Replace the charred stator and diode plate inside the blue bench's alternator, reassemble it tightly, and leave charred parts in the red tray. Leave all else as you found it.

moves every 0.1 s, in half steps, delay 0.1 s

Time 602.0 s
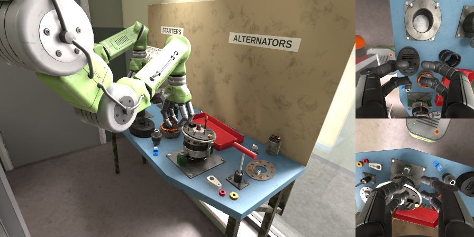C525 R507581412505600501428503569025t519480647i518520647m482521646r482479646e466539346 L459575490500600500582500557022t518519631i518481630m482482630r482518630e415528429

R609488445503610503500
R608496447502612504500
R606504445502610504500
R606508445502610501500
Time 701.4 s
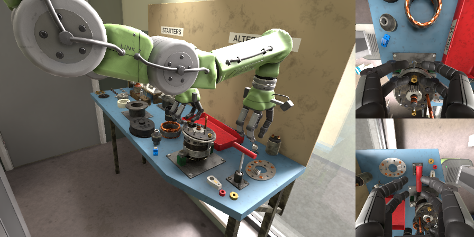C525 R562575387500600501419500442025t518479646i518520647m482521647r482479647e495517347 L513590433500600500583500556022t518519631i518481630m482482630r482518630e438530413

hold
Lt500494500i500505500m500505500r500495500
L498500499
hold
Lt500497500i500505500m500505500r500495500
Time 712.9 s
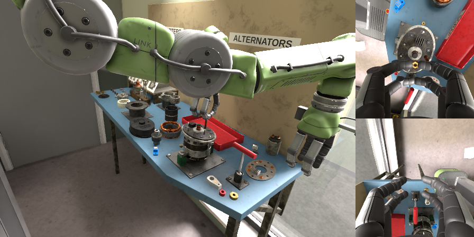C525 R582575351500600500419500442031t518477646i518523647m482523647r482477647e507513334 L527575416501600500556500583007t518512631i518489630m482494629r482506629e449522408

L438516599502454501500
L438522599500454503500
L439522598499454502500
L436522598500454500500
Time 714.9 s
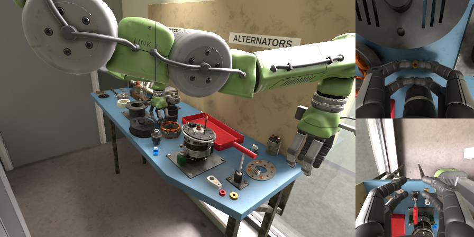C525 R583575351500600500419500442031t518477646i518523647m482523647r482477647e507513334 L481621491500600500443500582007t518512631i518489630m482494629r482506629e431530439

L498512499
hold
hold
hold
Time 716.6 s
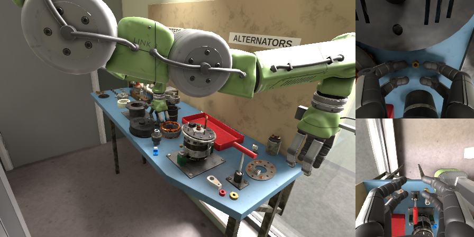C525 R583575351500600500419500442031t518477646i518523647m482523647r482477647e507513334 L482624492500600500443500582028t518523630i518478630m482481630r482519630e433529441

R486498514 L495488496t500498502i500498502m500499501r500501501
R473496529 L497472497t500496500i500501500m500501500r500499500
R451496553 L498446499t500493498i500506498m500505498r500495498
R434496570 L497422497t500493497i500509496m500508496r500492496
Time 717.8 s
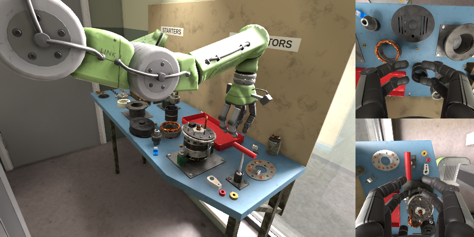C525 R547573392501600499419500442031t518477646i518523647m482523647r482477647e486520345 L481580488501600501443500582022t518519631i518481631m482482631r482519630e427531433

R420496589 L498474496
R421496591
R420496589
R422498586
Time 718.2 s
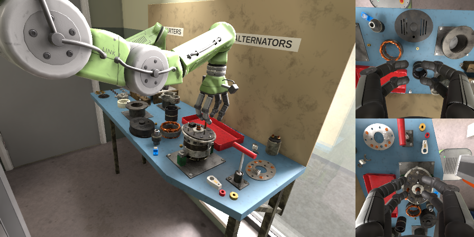C525 R531572411501600499418500442031t518477646i518523647m482523647r482477647e481521352 L481575488500600500443500582022t518519631i518481631m482481631r482519631e427529434

R431520575
R444544560
R466552534
R484544513
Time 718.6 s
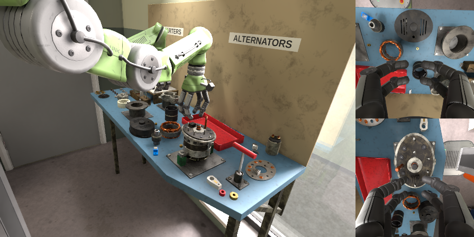C525 R517578426500600499418500442031t518477646i518523647m482523647r482477647e477521360 L481575488500600500443500582022t518519631i518481631m482481631r482519631e427529434

R497526500
hold
hold
hold
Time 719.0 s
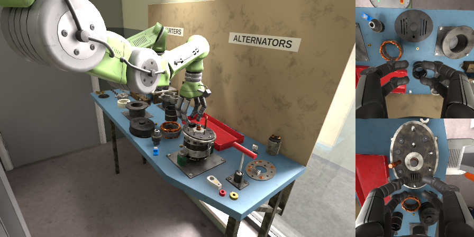C525 R517583427500600500418500442031t518477646i518523647m482523647r482477647e477523361 L481575488500600500443500582022t518519631i518481631m482481631r482519631e427529434

hold
L500498497
L501498496
R501500496 L502498494
hold
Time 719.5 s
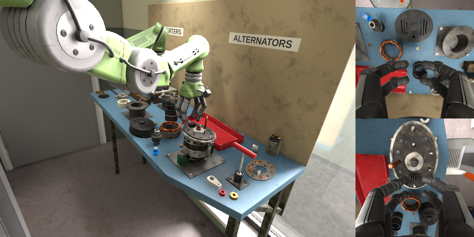C525 R517583427500600500418500442031t518477646i518523647m482523647r482477647e477523361 L481575488500600500443500582022t518519631i518481631m482481631r482519631e427529434

hold
hold
R500504497
R500512497500502500500
R500516497
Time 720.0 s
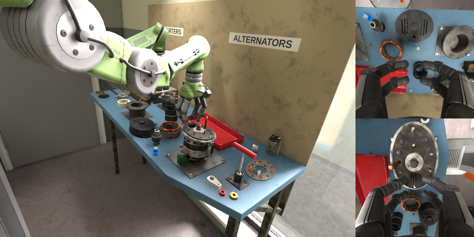C525 R517583427500600500418500442031t518477646i518523647m482523647r482477647e477524361 L482575487500600500443500582022t518519631i518481631m482481631r482519631e428529434

R498516496
hold
hold
R498498499
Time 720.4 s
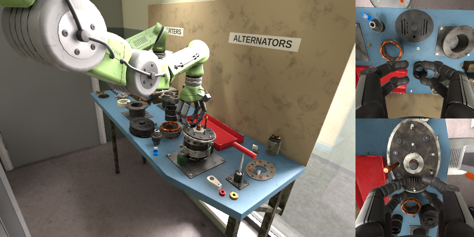C525 R517586427500600500418500443031t518477646i518523647m482523647r482477647e477524361 L482575487500600500443500582022t518519631i518481631m482481631r482519631e428529434

hold
Rt500502500i500497500m500496500r500503500
Rt500508500i500491500m500491500r500509500
Rt500512500i500488500m500489500r500512500
Rt500507498i500490497m500490496r500510497
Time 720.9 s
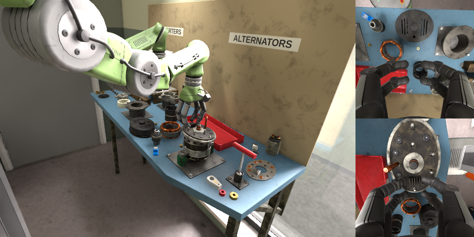C525 R517586427500600500418500443026t518479647i518521647m482520647r482479647e477524361 L482575487500600500443500582022t518519631i518481631m482481631r482519631e428529434

Rt500514493i500477489m500478489r500521490
Rt500523487i500465479m500468480r500530481
Rt500526486i500464478m500471482r500528482
R500490497t500527486i500463478m500474484r500526484
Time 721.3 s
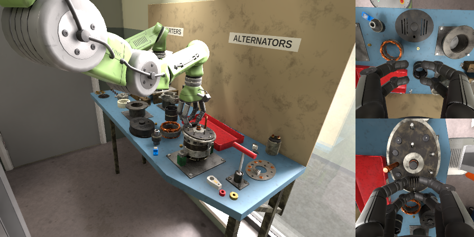C525 R517587427500600500418500443016t518483646i518515646m482505642r482494642e477524361 L482575487500600500443500582022t518519631i518481631m482481631r482519631e428529434

R500482497
R500478497
R498476499
R498474499
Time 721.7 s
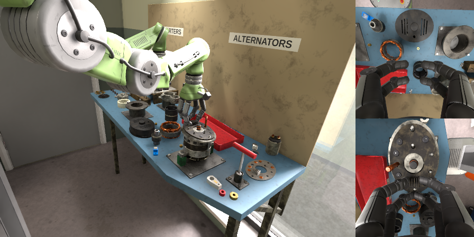C525 R517584427500600500418500443015t518484645i518515646m482504642r482494642e476524361 L482575487500600500443500582022t518519631i518481631m482481631r482519631e428529434

R498472499
R498462499e503478505 Le503500503
R498452499
R498454499
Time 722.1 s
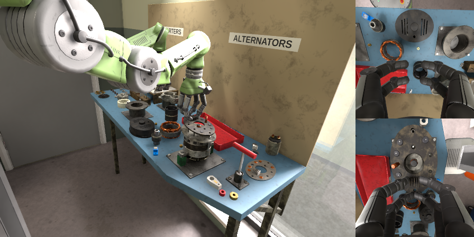C525 R517578427500600500418500443015t518484645i518515646m482504642r482494642e477522361 L482575487500600500443500582022t518519631i518481631m482481631r482519631e428529434

R500464497
R500478497
hold
hold
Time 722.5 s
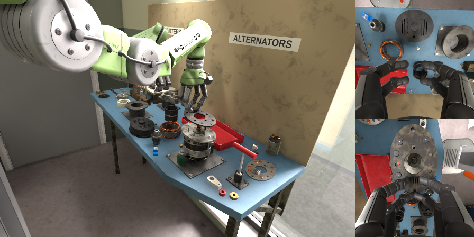C525 R517571427500600500418500443015t518484645i518515646m482504642r482494642e477518361 L482575487500600500443500582022t518519631i518481631m482481631r482519631e428529434

hold
R498492499
R498486496
R498482496
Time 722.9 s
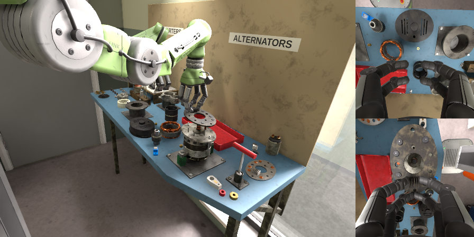C525 R517571427500600500418500443015t518484645i518515646m482504642r482494642e477518361 L482575487500600500443500582022t518519631i518481631m482481631r482519631e428529434

R498484496
R500488497
hold
hold
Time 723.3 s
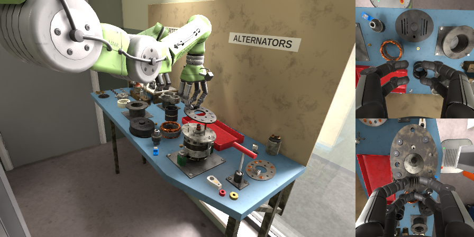C525 R517568427500600500418500443015t518484645i518515646m482504642r482494642e477517361 L482575487500600500443500582022t518519631i518481631m482481631r482519631e428529434

hold
B503501500
B510503500
B521506500
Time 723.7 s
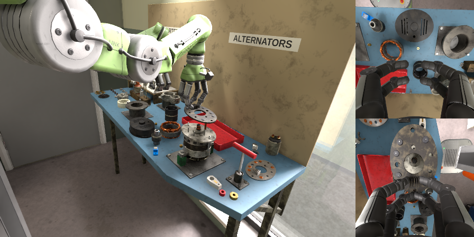C525 R517568427500600500418500443015t518484645i518515646m482504642r482494642e477517362 L482575488500600500443500582022t518519631i518481631m482481631r482519631e428529434

B531509500
R505504507 B540512500
B546514500
B549515500
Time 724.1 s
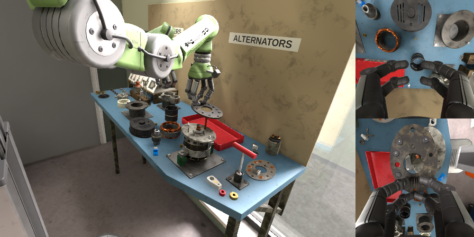C525 R526568438500600500418500443015t518484645i518515646m482504642r482494642e485517371 L491575498501600500443500582022t518519631i518481631m482481631r482519631e436529444

B548515500
B545514500
B538512500
B531509500
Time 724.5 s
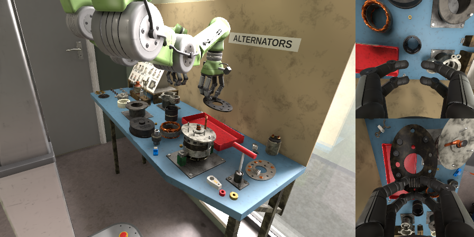C525 R539569456500600500418500443015t518484645i518515646m482504642r482494642e497517388 L504576516500600500443500582022t518519631i518481631m482481631r482519631e448529460

B521506500
B510503500
hold
hold
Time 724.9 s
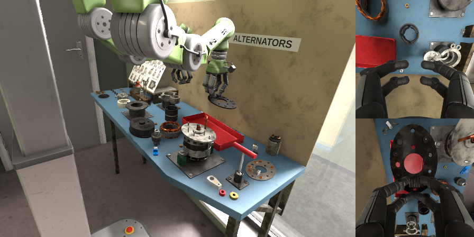C525 R544569462500600500418500443015t518484645i518515646m482504642r482494642e503517395 L509576522500600500443500582022t518519631i518481631m482481631r482519631e454529468

hold
hold
hold
hold
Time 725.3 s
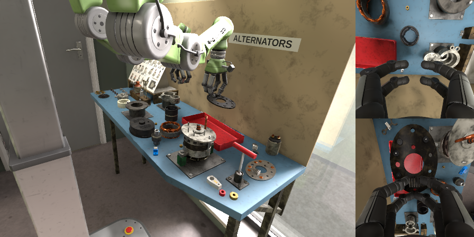C525 R543568460500600500418500443015t518484645i518515646m482504642r482494642e503517395 L508575521500600500443500582022t518519631i518481631m482481631r482519631e454529468

hold
hold
hold
hold
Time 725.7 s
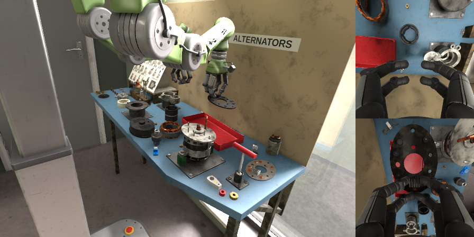C525 R544568461500600500418500443015t518484645i518515646m482504642r482494642e504517395 L509575521500600500443500582022t518519631i518481631m482481631r482519631e454529468

R500512500 Lt500504500i500496500m500495500r500504500
R503530505498500499500 Lt500510501i500491500m500490500r500510500
R505556509497502497500 Lt500514502i500485503m500485503r500515503
R505576512495502496500 Lt500515507i500482510m500482510r500518510
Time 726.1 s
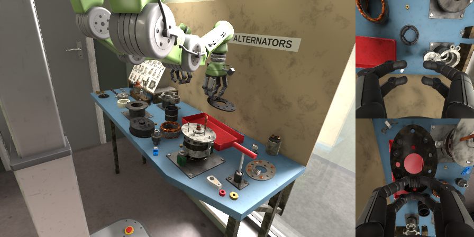C525 R544572462500600499418500443015t518484645i518515646m482504642r482494642e504518396 L508575521500600500443500582033t518525631i518476631m482476631r482524631e454529468

R506594515495502496500 Lt500518515i500486514m500486514r500514514
R506600518497502495500 Lt500516513i500483512m500483512r500517512
R504604517497502495500 Lt500517508i500482507m500482507r500518507
R506602515497502495500 Lt500516502i500480503m500480503r500520503
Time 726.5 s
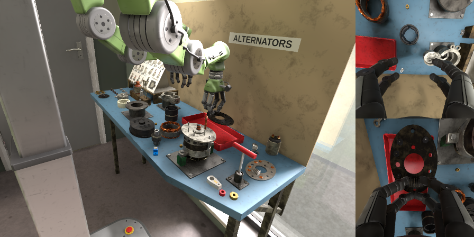C525 R545593466503600495417499445015t518484645i518515646m482504642r482494642e505521401 L508575521500600500443500582075t518546646i518455645m482455645r482545645e454529468

R504596511 Lt500516500i500483501m500483501r500517501
R503584505501500496500 Lt500511499i500490500
R502564501
R500542500501500498500
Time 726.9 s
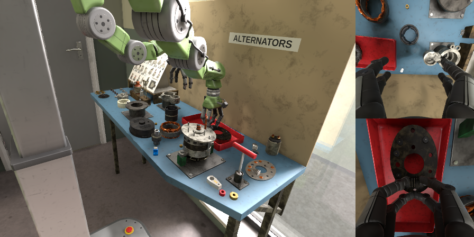C525 R546612468505600493416500445015t518484645i518515646m482504642r482494642e509520409 L508575521500600500443500582111t518563647i518436647m482436647r482564647e454529468

R498528499 Lt500501500
R498518496
R498508496
hold
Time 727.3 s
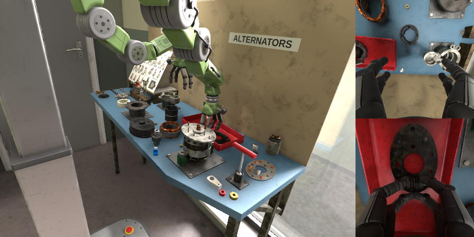C525 R547618468505600493416500445015t518484645i518515646m482504642r482494642e512514415 L508575521500600500443500582113t518565647i518436647m482435647r482565647e454529468

hold
hold
Rt500514494i500480491m500487493r500514493e505488507
Rt500499500i500499500m500499500r500501500e508476515
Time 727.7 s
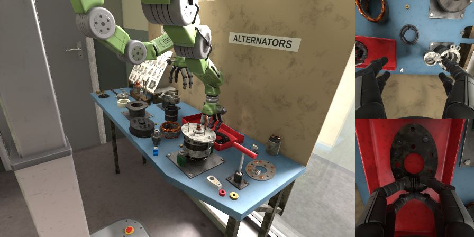C525 R547618468505600493416501445015t518484645i518515646m482504642r482494642e512512416 L508575521500600500443500582113t518565647i518436647m482435647r482565647e454529468

Ri500501500m500501500r500499500
Rt500499500i500501500m500501500r500499500
Rt500499500i500502500m500501500r500499500
Rt500498500m500502500r500498500
Ri500502500
R498496496i500502500
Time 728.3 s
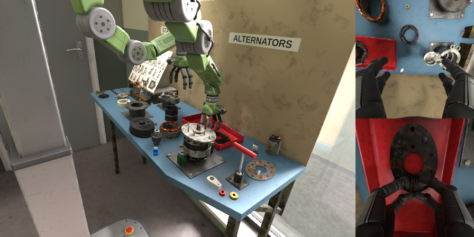C525 R547618468505600493416501445021t518481646i518517646m482507643r482491643e514509418 L508575521500600500443500582113t518565647i518436647m482435647r482565647e454529468

R500490497i500503501e488540474
R498476496e473574448
R496464492t500501500m500503501r500497501
R496454492m500508502r500494502
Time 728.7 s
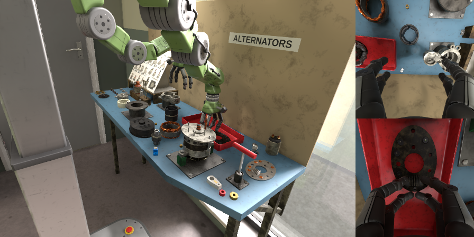C525 R547616468505600493416500445024t518480646i518520646m482508643r482490643e511517413 L508575521500600500443500582113t518565647i518436647m482435647r482565647e454529468

R498458493t500500501m500510503r500492503
R498470496m500509503r500493502
R500484497m500506502r500494501
Rt500499500m500504501r500496501
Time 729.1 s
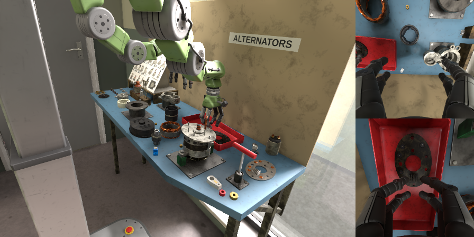C525 R546609468505600494416501445024t518480647i518520646m482518646r482483646e508523407 L508575521500600500443500582113t518565647i518436647m482435647r482565647e454529468

hold
hold
R496484489t500497500i500503500m500503500r500497500
R491470479t500492500i500509500m500509500r500492500
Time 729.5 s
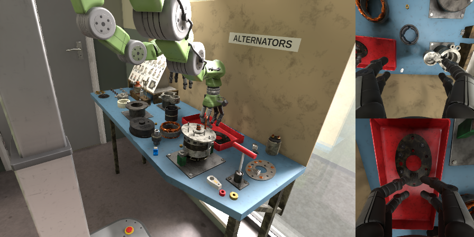C525 R546608468505600493416501445025t518479647i518520646m482520646r482480646e507523407 L508575521500600500443500582113t518565647i518436647m482435647r482565647e454529468

R484452463502500501500t500487500i500514500m500514500r500486500
R478436448t500483500i500517500m500518500r500483500
R475424437502498501500t500482500i500519500m500519500r500481500
R473420433502498501500t500482500i500519500m500519500r500481500
